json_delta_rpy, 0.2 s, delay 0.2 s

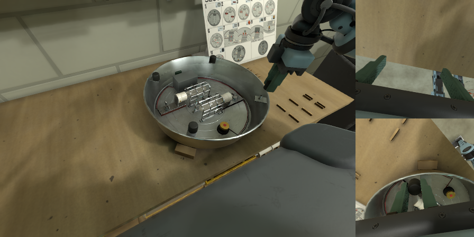R 391 -441 130, 2 -1 -100, -82 57 -2, 24. L 342 412 149, 0 -1 -100, 0 -100 1, 110. Base. Head -26 52. Camera 192 -33 414, 56 -27 -78, -43 -90 0

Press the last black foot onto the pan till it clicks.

{"right": {"grip": 0.00}}
